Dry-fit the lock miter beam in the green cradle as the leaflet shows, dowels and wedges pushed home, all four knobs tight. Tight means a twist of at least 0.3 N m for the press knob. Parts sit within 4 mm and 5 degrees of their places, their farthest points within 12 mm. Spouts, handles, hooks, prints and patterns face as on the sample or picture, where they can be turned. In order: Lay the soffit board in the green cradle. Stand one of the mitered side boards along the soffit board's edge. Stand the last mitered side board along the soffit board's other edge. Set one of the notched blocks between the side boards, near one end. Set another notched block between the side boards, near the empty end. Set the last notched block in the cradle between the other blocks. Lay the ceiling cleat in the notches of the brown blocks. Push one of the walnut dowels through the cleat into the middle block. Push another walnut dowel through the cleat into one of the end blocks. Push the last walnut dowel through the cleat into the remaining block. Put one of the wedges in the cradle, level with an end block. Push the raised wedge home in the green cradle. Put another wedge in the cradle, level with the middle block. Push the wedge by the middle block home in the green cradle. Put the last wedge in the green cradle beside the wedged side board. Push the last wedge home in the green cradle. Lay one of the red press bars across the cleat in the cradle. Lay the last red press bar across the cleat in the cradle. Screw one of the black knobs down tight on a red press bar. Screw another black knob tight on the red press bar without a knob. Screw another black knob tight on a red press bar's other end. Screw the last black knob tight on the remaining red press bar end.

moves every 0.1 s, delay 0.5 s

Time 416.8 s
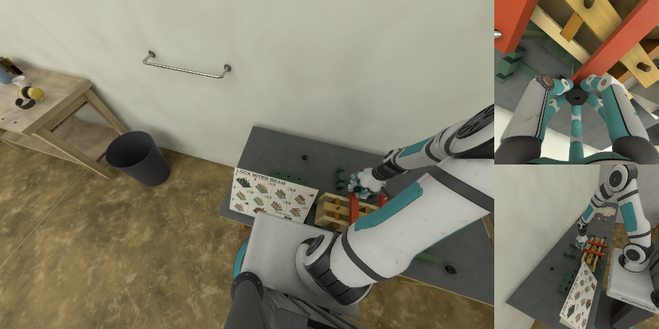C560 R627687323499600499433500574029t500477645i522494646m514518646r486517646l479493646e584542280

R499498499499554499500
R499498499499554499500
R499498499500554500500
R499498499500554500500
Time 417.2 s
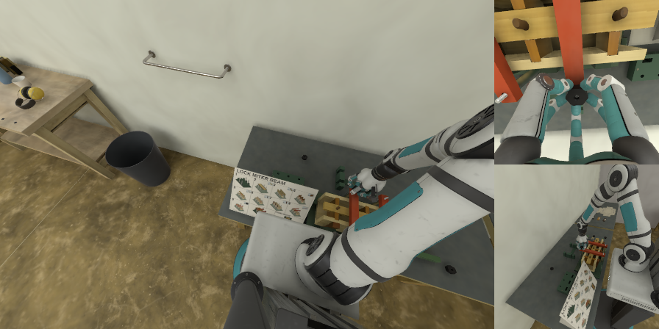C560 R627687323499600499496501600029t500477645i522494646m514518646r486517646l479493646e584542280

R499498499499554500500
R499498499499553500500
R499498499500553500500
R500498499500554500500
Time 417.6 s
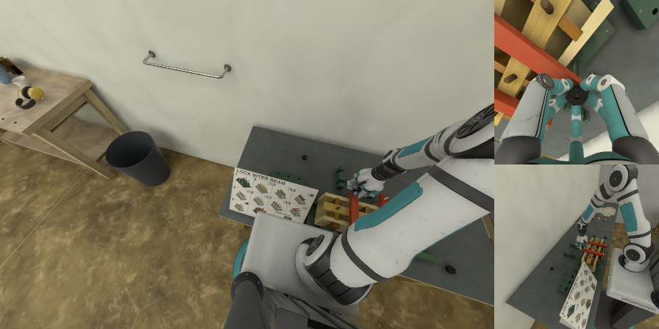C560 R627687323499600499575501566029t500477645i522493646m514518646r486518646l479493646e584542280

R500498499499554500500i462510470m475469469r526470470
R500498500499554500500
R500498500500554500500
R500498499500553500500
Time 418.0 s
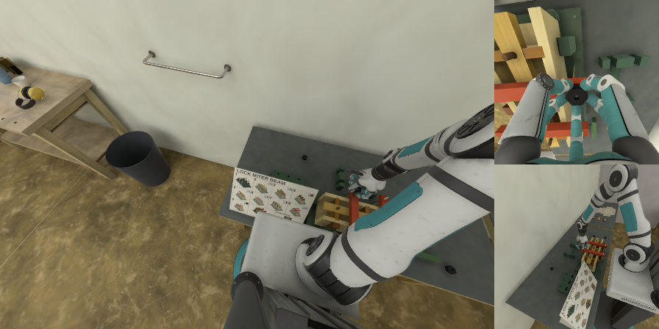C560 R626687323499600499600501504029t500477645i522493646m514518646r486518646l479493646e584542280

R500498499499553500500t500519489i473507483m482478482r518478483l528509482
R500498499499554500500t500505498i493502497m495494497r505494497l507502497
R500498499500554499500t500499500i500501500m500501500r499500500l500499500
R500498499500554499500i501500500
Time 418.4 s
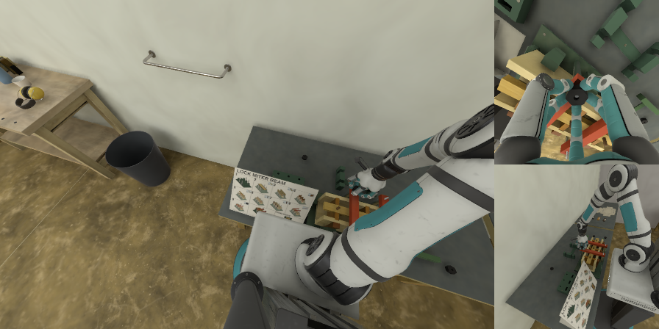C560 R627687323499600499573500431030t500477645i522493646m514518646r487518646l479493646e584542280

R500499499500550500500t500500499r500500499l500500499
R500499499500532500500t500500499i500500499m500500499r500500499l500500499
Rt500497499i503499499m501502499r499502499l498499499
Rt500494500i505498500m503505500r497505500l494498499
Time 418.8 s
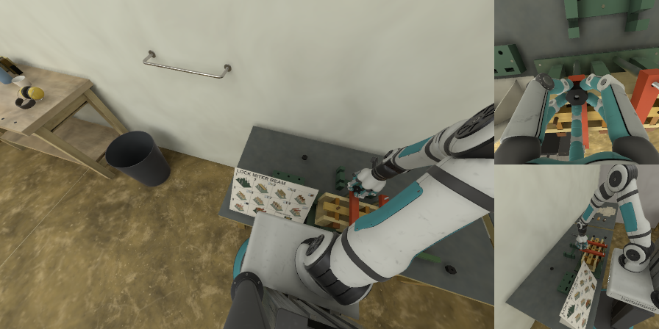C560 R627687323499600499502499400031t500476646i522492646m515518646r486519647l478493647e584542280

Rt500494501m503506500r496505500l493497500
R499499499500496500500t500497501m502504500r498503500l496498500
R499500499500478501500
R499500499500458501500
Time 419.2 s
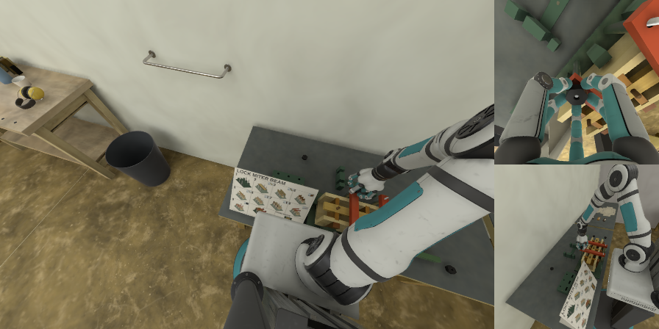C560 R627687323499600499447499415035t500474646i524492646m516520646r485521646l476493647e584542280

R500499499501449500500
R500499499501447500500
R500499498501447500500
R500499498500446500500
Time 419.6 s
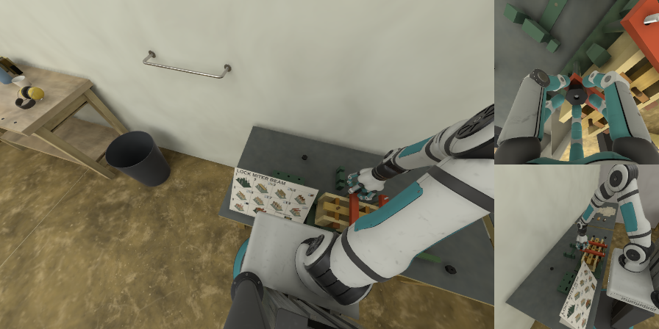C560 R627686323499600499459499409046t500469646i528490646m518525646r482525646l470490646e584542280

R500499499500446501500
R499500499501447501500
R500500499501447501500
R500499499501446500500
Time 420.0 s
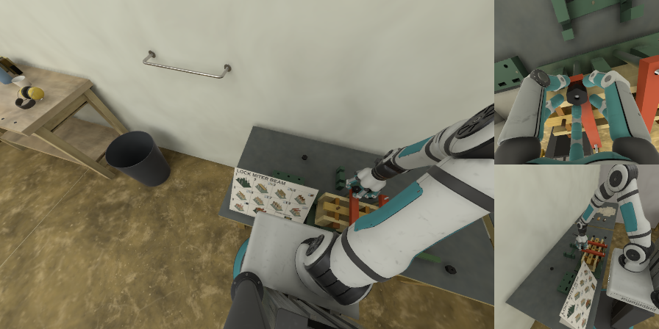C560 R627687323499600499524499403046t500469646i529490646m518525646r482525646l470490646e584542280

R500499499501446500500
R499499499500447500500
R500499499500447500500
R500499499501446501500
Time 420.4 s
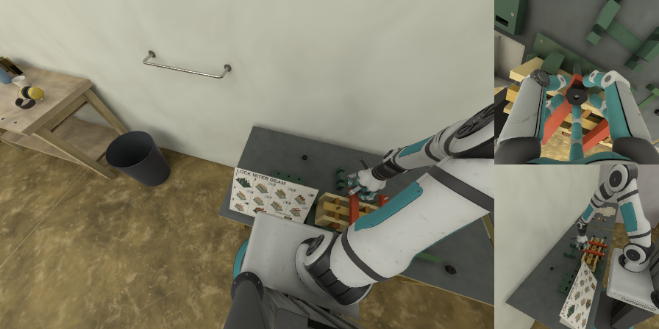C560 R626687323499600499586501449046t500469646i529490646m518525646r482525646l470490646e584542280

R500499498501446501500
R500499499501447500500
R499499499500447500500
R499499499500446500500
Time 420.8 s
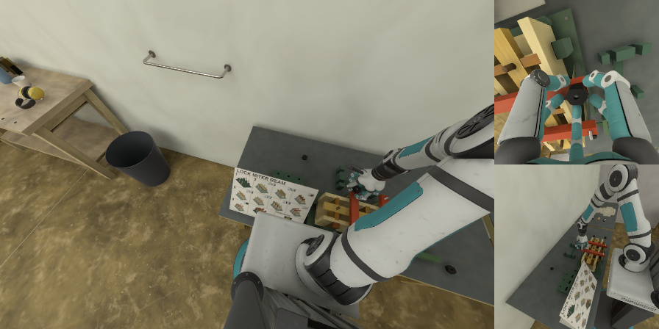C560 R627687323499600499597501525046t500469646i529490646m518525646r482525646l470490646e584542280

R500499499501446500500
R500499499501447501500
R500499499500447501500
R500500499500446500500
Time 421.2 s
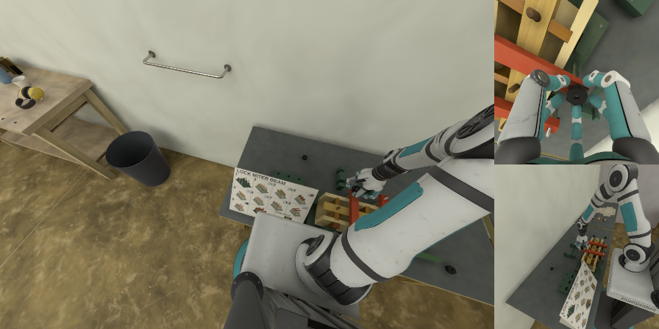C560 R627687323499600500550501586046t500469646i529490646m518525646r482525646l470490646e584542280

R500499499501446500500
R499499499501447500500
R499499498501447500500
R499499498501446500500
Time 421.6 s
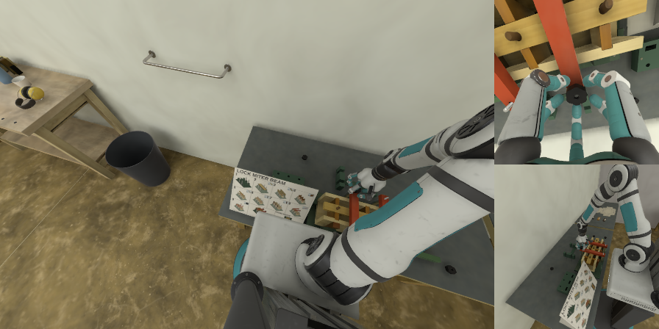C560 R627686323499600499474500597046t500469646i529490646m518525646r482525646l470490646e584542280

R500499499501446501500
R500499499500447500500t500503500i497501500m498498500r502498500l503501500
R500500499500447500500t500507500i494502500m496495500r504495500l507502500
R500499499501460500500t500510500i491503500m494492500r506492500l510503500
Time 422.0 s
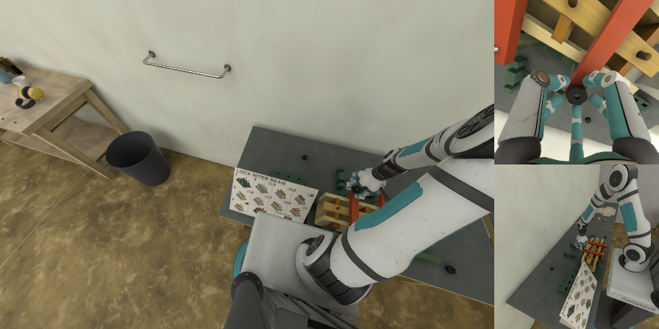C560 R627687323499600499413500549046t500469646i529490646m518525646r482525646l470490646e584542280

R500499499501481500500i494502500r504494500l507503500
R500499499500496500500t500507496i490504495m494492495r506491495l510504495
Rt500517489i476507484m486481485r515480484l523508484
Rt500520486i472509480m484477481r517477480l527509480
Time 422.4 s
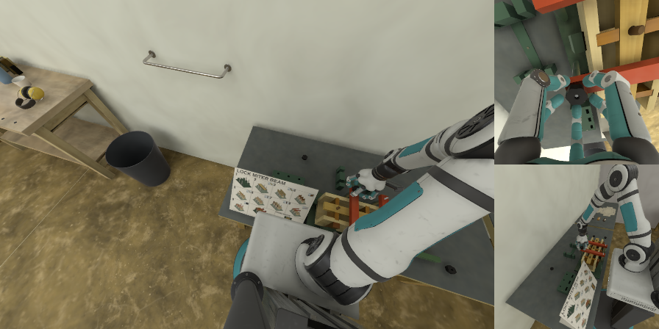C560 R627687323499600499404499473044t500470646i528491646m518524646r483524646l471490646e584542280

R499499499500514500500t500519488i473508482m484478483r517478482l526508482
R499498499500535500500t500518489i474508483r516479483l525508484
R499498499500549500500t500518490m484480484r516479484
R499498499500553499500t500521488i471509480m482477481r518476481l528508481
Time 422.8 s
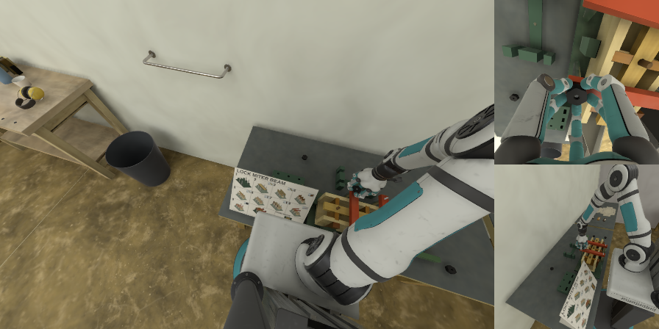C560 R627687323499600499414499449032t500476646i523493646m514520646r486519646l478492646e584543281

R499498499499553499500t500525484i466511474m479473475r521472475l533510475
R499498499499554500500t500526483i465511472m478472474r522471473l535510473
R499498499500554500500
R499498499500554500500i465512472
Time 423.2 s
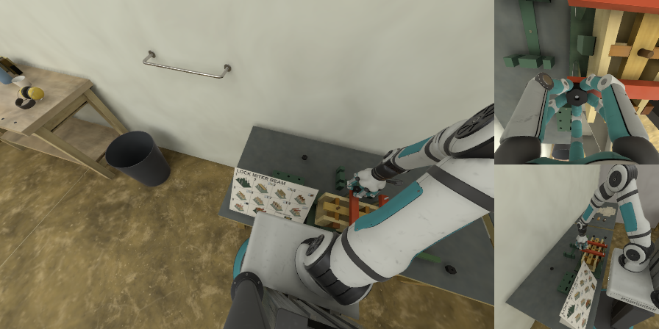C560 R627687323499600499402499480030t500477645i522493645m514518645r487519645l479493645e584543280

R499498499500553500500
R499498499499553500500
R499497499499554499500
R499497499499554499500
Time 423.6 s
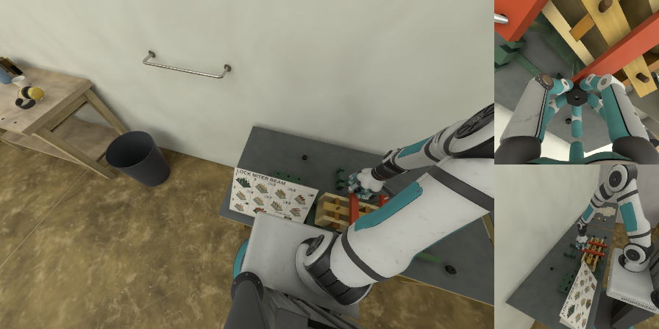C560 R626687323499600499422500563030t500477645i521492645m514518644r487518645l479493645e584543280

R500498499500554500500
R500497499500554500500m477473474l535509473
R500497499499553500500
R499497499499553500500
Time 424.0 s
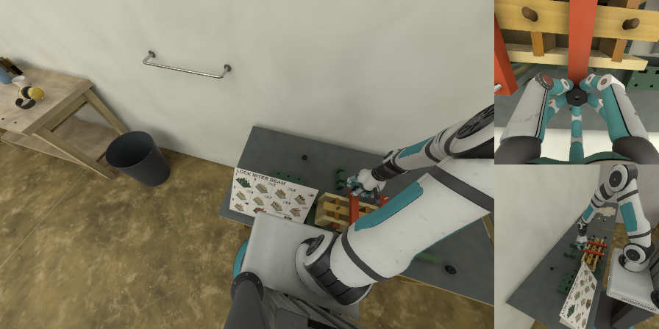C560 R626687323499600499480500598030t500477645i521493645m514518644r487518645l479493645e584542280

R499497499500554500500
R500497499500554499500
R500497499499554500500
R500497499499553500500
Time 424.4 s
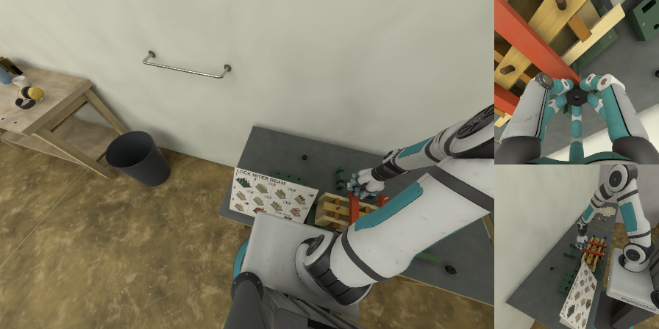C560 R627687323499600499556501583030t500477645i521493645m514518644r487518645l479493645e584543280

R500497499499553500500
R500497499500554499500i464510472r523472473
R500497499500554499500
R500497499500554500500
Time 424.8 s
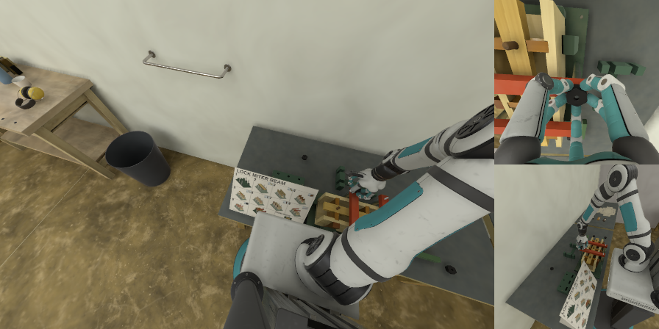C560 R627687323499600499598501519030t500477645i522493645m513519644r486518645l479492645e584543280

R500497499499554500500
R500497499499554500500i464508472m479472475r525473473l534512474
R500497499500553500500
R500497499500553500500
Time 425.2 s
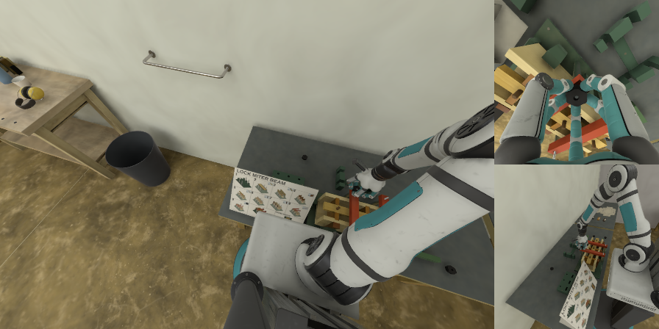C560 R627687323499600499582500443030t500477645i522494645m513519644r485517645l479492645e584542280

R500497499499554500500
R499497499499547500500l535508473
R499497499500527499500
R500497499500509500500t500523486i468511476m477477478r519473477l532505477
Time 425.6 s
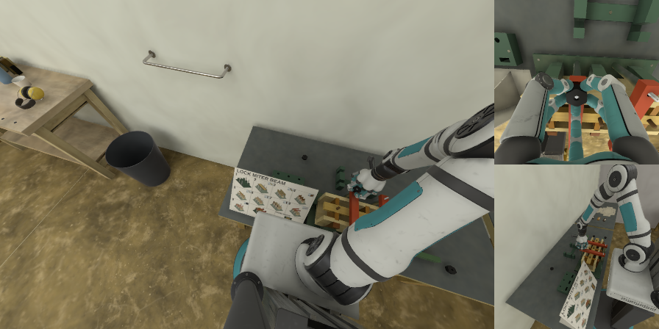C560 R627687323499600499518499402030t500477645i521493645m513519644r486518645l479492645e584543280

Rt500520488i471511480m479480482r517476481l529503481
R500497499500500500500t500523486i469512477m477478479r518473478l532504478
Rt500525484i466513473m475475475r521471474l535505474
Rt500526483i465512472m475474474r521471473l536506473
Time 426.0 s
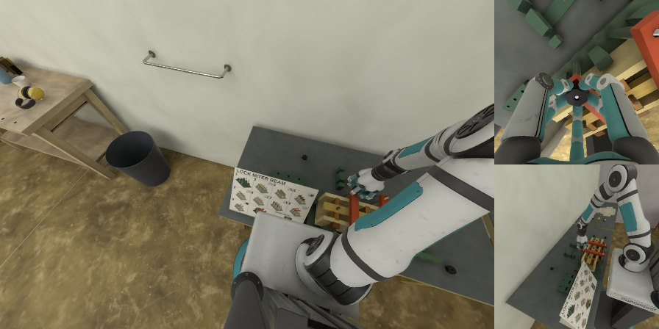C560 R626687323499600499450499414030t500477645i521491645m516517644r489520645l478495645e584543280

Ri465512472
hold
R499495499
hold
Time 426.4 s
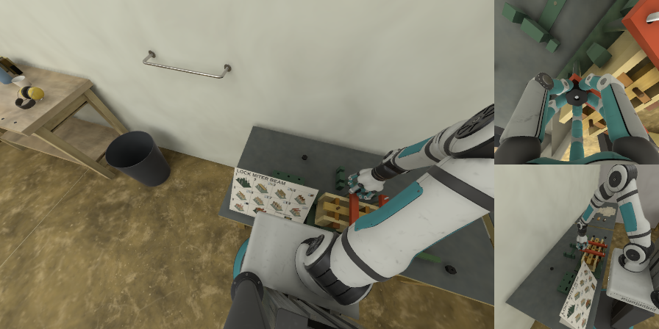C560 R627687323499600499447499415030t500477645i521492645m515518644r487519645l478494645e584543280

R500495499
Ri465513472r521470473l536505473
hold
R499499499
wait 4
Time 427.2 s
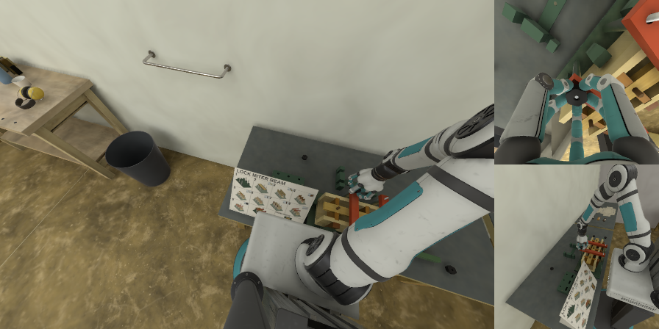C560 R626687323499600499447499415030t500477645i521492645m514518644r487519645l479493645e584543280

Rt500514493i480505489m488485490r514485489l519505489
Rt500499500i499499500m501499500r501501500l500501500
Ri500499500l499501500
Ri500499500m501500500r501501500
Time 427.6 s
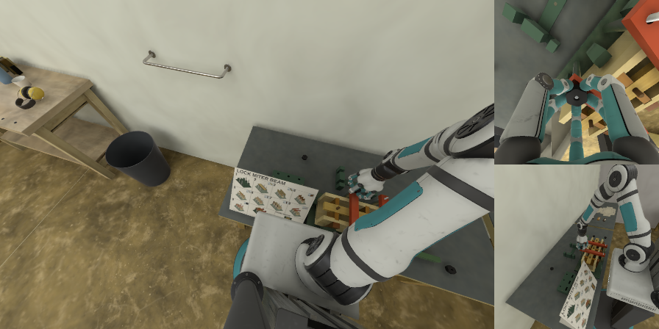C560 R627687323499600499447499415030t500477645i522494645m513519644r485517645l479491645e584543281

Rt500500499i500499499m501500499l500501499
Rt500500499r500501499l500500499
Rt500498499i501499499m501501499r500502499l498500499
Rt500498500m501501500l498500500
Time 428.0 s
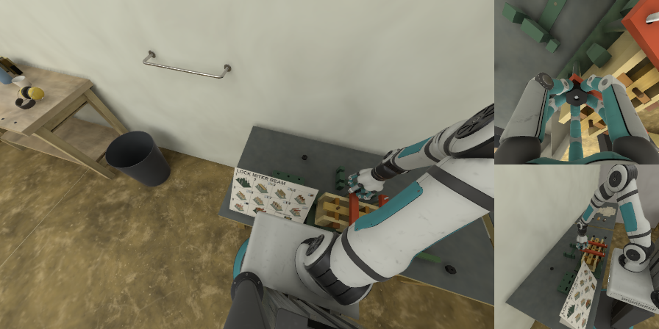C560 R627687323499600499447499415033t500475645i523494646m513520645r484519645l477491646e584543281

Ri501499500m501501500
Rt500500501i500499500
Rt500501500
hold
Rm500499500
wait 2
R500501499
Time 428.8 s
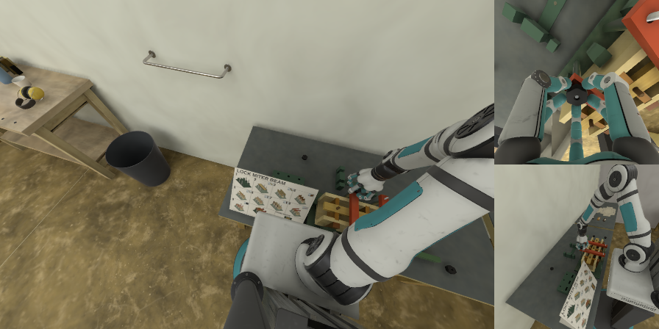C560 R626687323499600499447499415037t500474645i525492645m516521645r484521645l475491645e584543281

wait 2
Ri501500500m500501500r499501500l499500500
Rt500498501i502499501m501502501r499502501l497500501
R500499498500497500500t500497501i503499501m502503501r498503501
R500497498500479500500t500496502m502503502r499503502l497500502
R500496499500460500500i502499501r499502501
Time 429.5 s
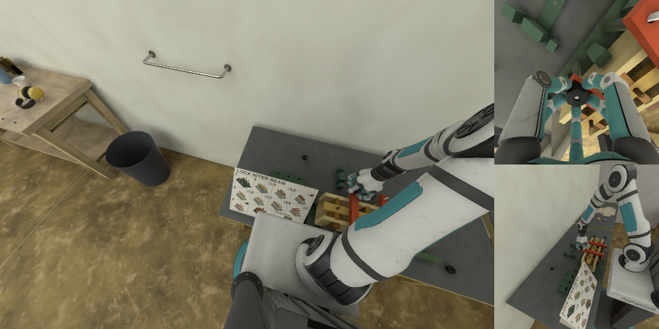C560 R627688323499600499447499415037t500474645i525492645m515521645r484521645l475491645e584543281

R499496499501451500500i502499501l498500501
R500498499501450501500l499500500
R500499499501450501500
R500500499500449500500
R499499499500449500500
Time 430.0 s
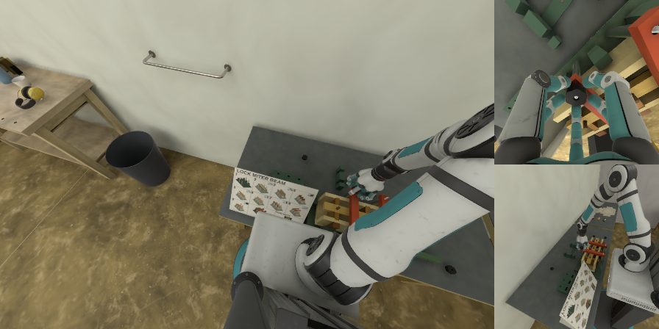C560 R627687323499600499474499403044t500470646i528491646m517524646r482524646l472491647e584543281

R499499499501449501500
R500499499501449501500
R500499499501449500500
R500499499501449500500
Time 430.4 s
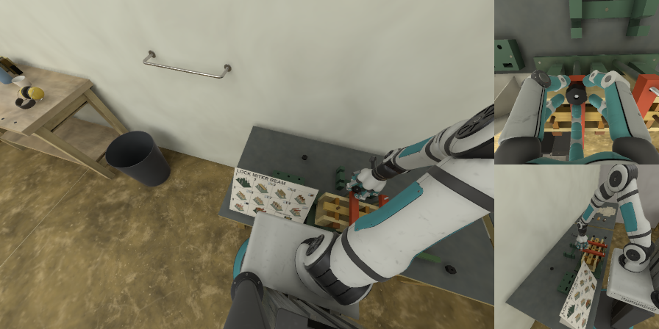C560 R627687323499600499547500412045t500470647i529490647m518525647r482524646l471491647e584542280

R500499499500450500500
R500499499500450500500
R499499499501449501500t500502500i498501500m499498500l502501500
R500499498501449501500t500506500i495502500m497496500r503497500l505502500
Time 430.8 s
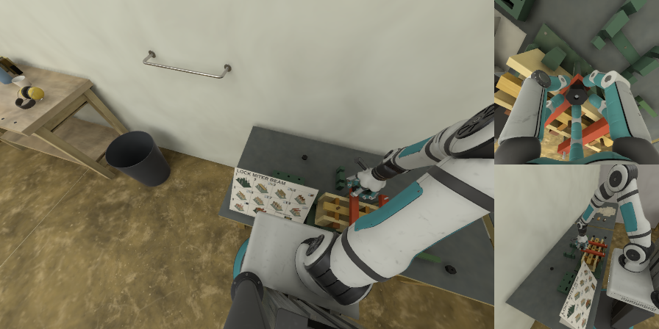C560 R627687323499600499595501467045t500470647i529490647m518525647r482524646l471491647e584542280

R500500498500453500500t500509500i492503500m495493500r505494500l508503500
R500500499500470500500t500505500i490503500m497496500r506491501l505502500
Rt500505500i495502500m497496500r502496500l505502500
R500499499500498500500t500503499i498500499m499497499r501499499l503501499
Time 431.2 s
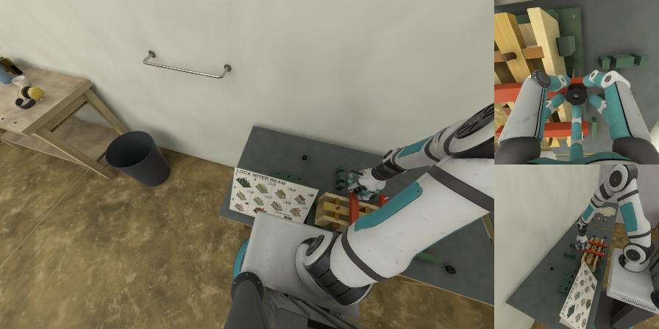C560 R627687323499600499591501540044t500470647i529490647m518525647r482524646l471491647e584542280

Rt500514493i483505490m490484491r510487490l518506490
R500500499500504500500t500525485i469510478m482472479r519475479l532510478
R500499499500521500500t500530479i462512469m477466469r524468470l539513469
R500498499500539499500t500530480i462512470m477466469l539512469
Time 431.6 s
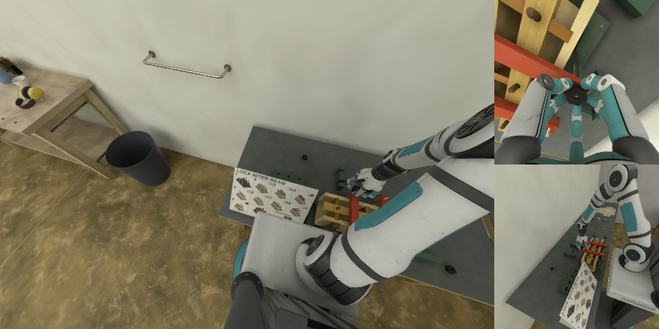C560 R627687323499600499565501576034t500475647i523493648m514521647r485519648l476492647e584542280

R500498499500549499500i463513470l539509470
R500498500500551499500t500529480i463515469m475468469r520467471l539507470
R500498500500551500500i463517469r518466471l539505470
R500498500500551500500i464519469m472470469r516466472l539503471
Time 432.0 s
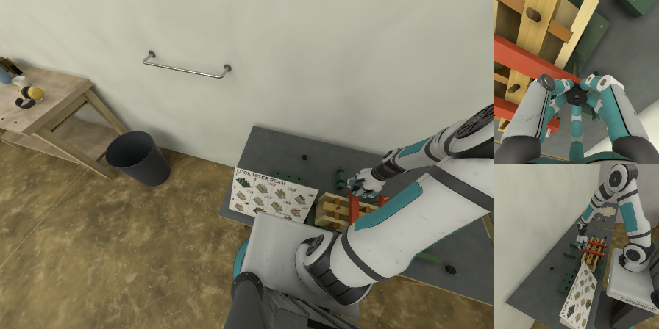C560 R627687323499600499573502568030t500478646i521492646m513519646r488519645l478495646e584543280

R500498500499552499500r515465472l539501471
R500497500499550499500i465522469m469471468r513464472l539499471
R501497501500539499500i465524469m467473468r511463473l539496471
R501497501500526499500i466526469m465475469r508461473l539495472
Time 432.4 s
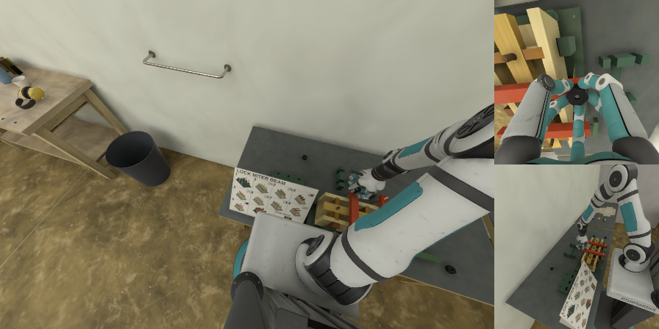C560 R627687323499600499600501503029t500478646i521489646m517517646r492521645l479498645e584543281

R500499499500493500500t501529480i467528468m464476468r506461472l539493471
Rt501529480i467529468m463476468r506460472l539492471
hold
Rt501529480i467528468r509460471l539501470
